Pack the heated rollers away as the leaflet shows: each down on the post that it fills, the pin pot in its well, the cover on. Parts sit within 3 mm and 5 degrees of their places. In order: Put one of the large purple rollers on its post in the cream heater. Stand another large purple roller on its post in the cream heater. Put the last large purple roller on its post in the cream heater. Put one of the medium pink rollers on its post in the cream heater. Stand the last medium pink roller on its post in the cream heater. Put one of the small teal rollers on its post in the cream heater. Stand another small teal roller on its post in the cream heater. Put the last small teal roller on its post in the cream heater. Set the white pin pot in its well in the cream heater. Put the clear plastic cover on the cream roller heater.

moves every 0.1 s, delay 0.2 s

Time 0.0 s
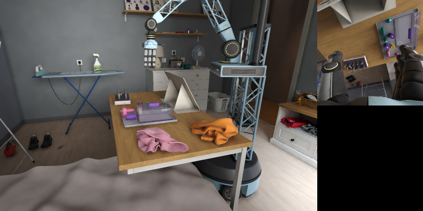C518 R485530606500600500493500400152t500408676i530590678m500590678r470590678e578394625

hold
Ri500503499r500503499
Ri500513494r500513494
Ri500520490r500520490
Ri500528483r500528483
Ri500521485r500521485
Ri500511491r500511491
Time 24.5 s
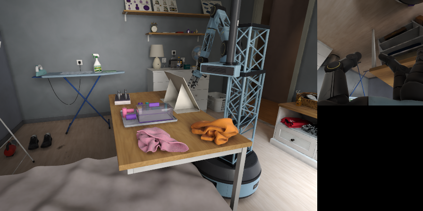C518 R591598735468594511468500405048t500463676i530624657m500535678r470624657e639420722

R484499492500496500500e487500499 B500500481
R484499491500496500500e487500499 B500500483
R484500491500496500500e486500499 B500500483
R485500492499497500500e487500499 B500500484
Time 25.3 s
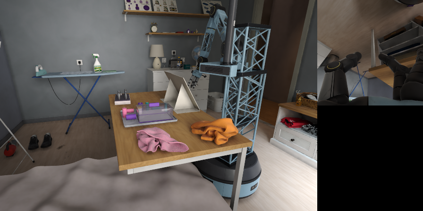C518 R590598735468594510469500405048t500463676i530624657m500535678r470624657e639420722

R490500494500497500500 B500500488
R490500495500497500500 B500500489
R489500495500498500500 B500500491
R491500495500498500500 B500500492
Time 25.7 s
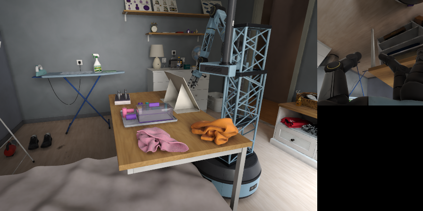C518 R590598735467594510470500405048t500463676i530624657m500535678r470624657e639420723

R492500495500498500500 B500500493
R493499496500498500500 B500500494
R494499497 B500500495
R495500498500499500500 B500500495
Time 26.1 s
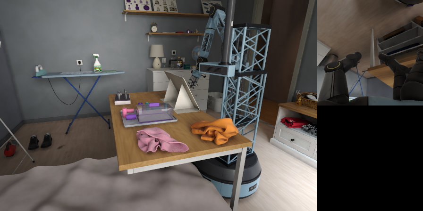C518 R589598734467594510470500405048t500463676i530624657m500535678r470624657e638420723

R495500498500499500500
R497500498500499500500 B500500498
R497500498500499500500
R497500498
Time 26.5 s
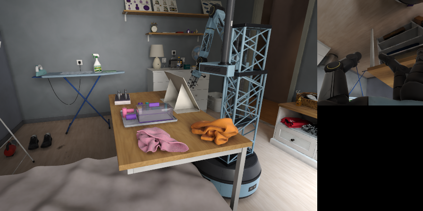C518 R588598734467594510471500404048t500463676i530624657m500535678r470624657e637420723

R497500499500499500500 B500500499
R498500498 B500500497
R498500499 B500500495
R498500499 B500500494
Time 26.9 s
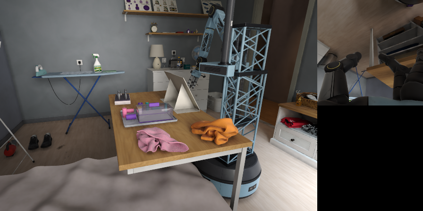C518 R588598733467594510472500404048t500463676i530624657m500535678r470624657e636420723

R497500499500499500500 B500500493
R496500497 B500500491
R494500497500499500500 B500500490
R494500496500498500500 B500500489
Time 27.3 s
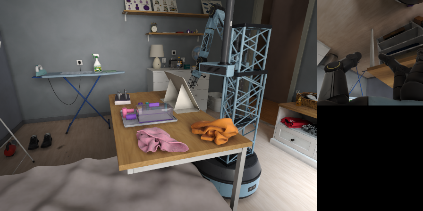C518 R589598734467594510471500404048t500463676i530624657m500535678r470624657e637420723

R493499496 B500500488
R492499496500498500500 B500500487
R491500496500498500500 B500500486
R490500495500497500500 B500500485
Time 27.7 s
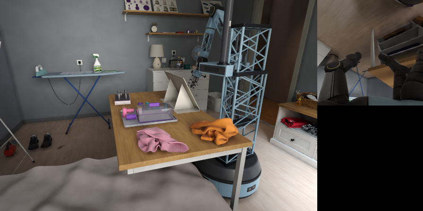C518 R590598734468594510470500405048t500463676i530624657m500535678r470624657e638420723

R489500494 B500500484
R488500494500497500500 B500500483
R487500493500497500500 B500500482
R488500494500497500500 B500500482
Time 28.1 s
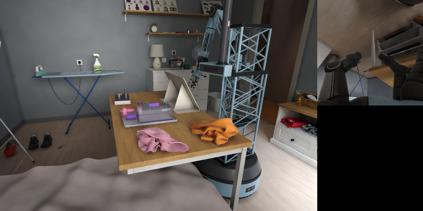C518 R591598735468594511469500405048t500463676i530624657m500535678r470624657e638420723

R487500493500497500500 B500500482
R486500493500496500500 B500500481
R485500493500496500500 B500500480
R486500493500497501500 B500500480
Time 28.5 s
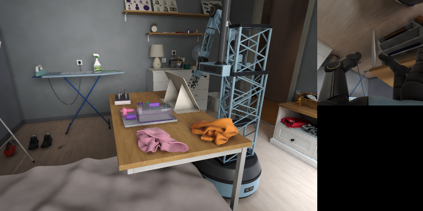C518 R592598735468594511468500405048t500463676i530624657m500535678r470624657e639420723

R485500492500497501500 B500500481
R485500491500496500500 B500500481
R484499491500496500500 B500500481
R484499492500496500500 B500500481
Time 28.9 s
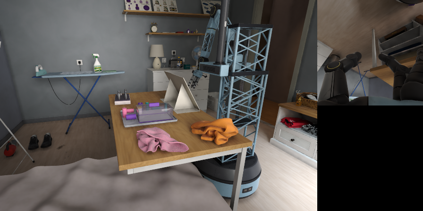C518 R592598736467594511468500405048t500463676i530624657m500535678r470624657e640420724

R485500493500497500500 B500500481
R485500493500496500500e491501500 B500500481
R485500492500496500500 B500500482
R486500493500496500500 B500500483
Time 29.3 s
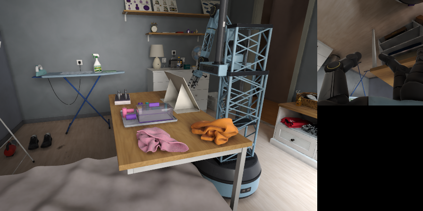C518 R592598736468594511468500405048t500463676i530624657m500535678r470624657e640420724

R485500492500497500500 B500500483
R485500493500497500500 B500500484
R487500493500497500500 B500500485
R488500494500497500500 B500500486
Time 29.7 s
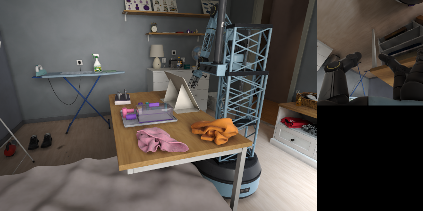C518 R592598736468594511468500405048t500463676i530624657m500535678r470624657e640420724

R488500494500497500500 B500500487
R488499494500497500500 B500500488
R502500501500501500500 B500500502
R504500502500501500500
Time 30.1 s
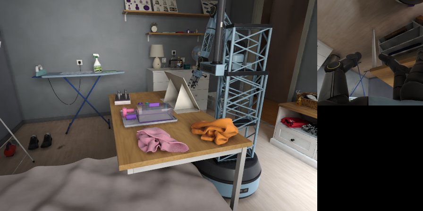C518 R592598736468594511468500405048t500463676i530624657m500535678r470624657e640420724

R501500500
R499500499
R503500501
hold
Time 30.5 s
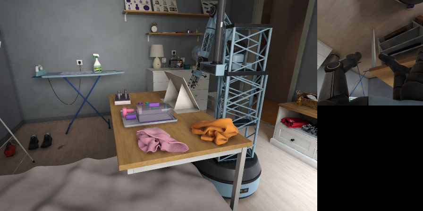C518 R591598735468594511469500405048t500463676i530624657m500535678r470624657e639420724

R502500501500501500500
hold
hold
hold
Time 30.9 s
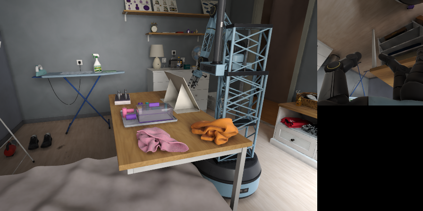C518 R592598736468594511468500405048t500463676i530624657m500535678r470624657e639420724

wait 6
B504500500
B510500500
B518500500
B526500500
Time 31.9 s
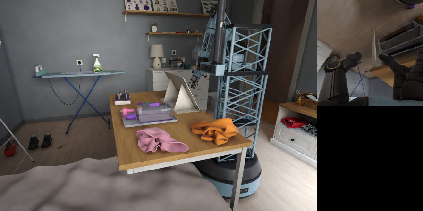C518 R592598736468594512468501405048t500463676i530624657m500535678r470624657e639420724

B533500499
B540500499
B547500499
B554500500
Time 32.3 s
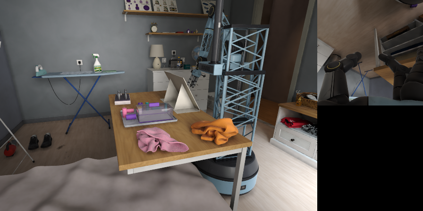C518 R590598745468594512468501405048t500463676i530624657m500535678r470624657e637420734

B560500500
B564500499
B568500499
B572500499
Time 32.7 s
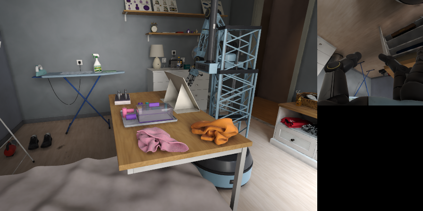C518 R587598766468594512468501405048t500463676i530624657m500535678r470624657e634420754

B576500499
B578500499
B578500499
B578500499
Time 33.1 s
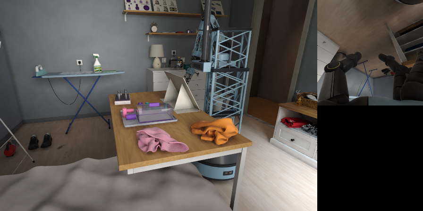C518 R582598794468594512467501406048t500463676i530624657m500535678r470624657e629420782

B578500499
B578500499
B576500499
B572500499
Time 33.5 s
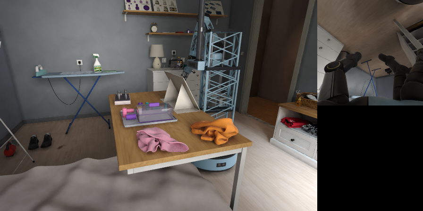C518 R577598825468594512467501406048t500463676i530624657m500535678r470624657e624420813

B568500499
B564500499
B560500499
B554500500
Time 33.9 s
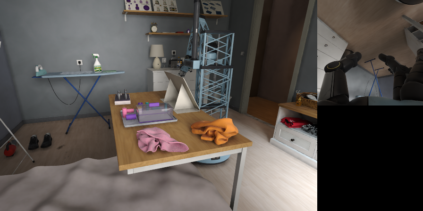C518 R573598854468594512467500406048t500463676i530624657m500535678r470624657e620420841

B548500500
B541500500
B534500499
B526500499
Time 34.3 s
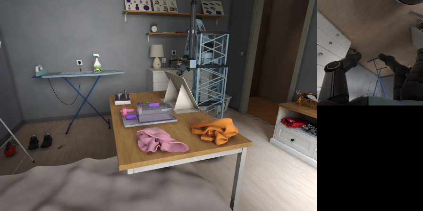C518 R569598876468594512467500406048t500463676i530624657m500535678r470624657e616420863

B518500500
B510500500
B505500501
B504500505
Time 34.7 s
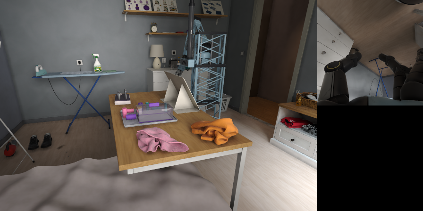C518 R567599887468594512467500406048t500463676i530624657m500535678r470624657e614420875

B508500511
B513500518
B518500524
R499500500 B522501530
